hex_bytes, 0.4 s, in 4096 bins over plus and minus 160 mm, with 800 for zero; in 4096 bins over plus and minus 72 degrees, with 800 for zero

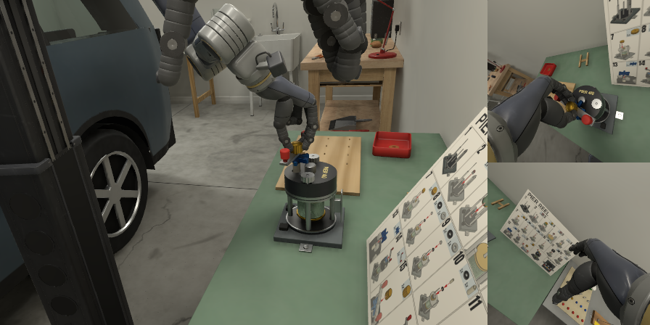R 2 41 251, 0 100 0, 100 0 -8, 96, tips 15 -12 123, 21 106 124, 4 106 125, -13 107 122, -28 104 102. L 77 255 625, 0 100 0, -89 0 -45, 15, tips 16 -31 124, 24 -60 125, 6 -63 125, -10 -40 64, -21 -39 58. Base. Camera 1288, -3 42 91, 100 8 0

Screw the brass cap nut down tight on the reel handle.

8067FD7FD8008008000008008008008008008008008008008008008008008008007FD7F78057FB806AA1FEC7F67F27FB7FC8137F78008008008018017DE80C7F37D8800800800
